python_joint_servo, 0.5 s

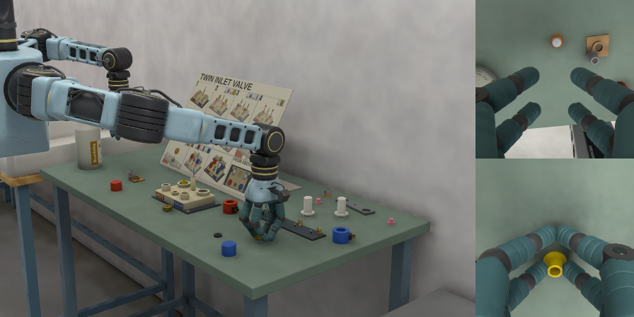R joints 83 68 -100 77 -89 74 10, 492 -457 793, 0 0 -100, -100 0 0, 0, tips 19 -5 131, 19 7 131, -19 14 131, -19 -14 131. L joints 104 58 -104 122 -85 85 -28, 403 198 906, 0 0 -100, 0 -100 0, 26, tips 19 21 131, 19 -21 131, -19 -21 131, -19 21 131. Torso joints 631. Base. Camera -256 -1619 1354, 49 83 -27, 86 -51 -1
right.servo_j([1.451, 1.182, -1.738, 1.351, -1.551, 1.291, 0.167])
right.gripper.move(0.000)
right.move_thumb(0.019, -0.005, 0.131)
right.move_index(0.019, 0.007, 0.131)
right.move_middle(-0.019, 0.014, 0.131)
right.move_ring(-0.019, -0.014, 0.131)
left.servo_j([1.813, 1.013, -1.808, 2.122, -1.479, 1.479, -0.481])
left.gripper.move(0.026)
left.move_thumb(0.019, 0.021, 0.131)
left.move_index(0.019, -0.021, 0.131)
left.move_middle(-0.019, -0.021, 0.131)
left.move_ring(-0.019, 0.021, 0.131)
torso.move(0.631)
base.move(0.000, 0.000, 0.000)

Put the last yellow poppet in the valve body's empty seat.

right.servo_j([1.488, 1.202, -1.719, 1.377, -1.553, 1.345, 0.173])
right.move_thumb(0.019, -0.002, 0.129)
right.move_index(0.019, 0.002, 0.128)
right.move_middle(-0.019, 0.009, 0.129)
right.move_ring(-0.019, -0.009, 0.129)
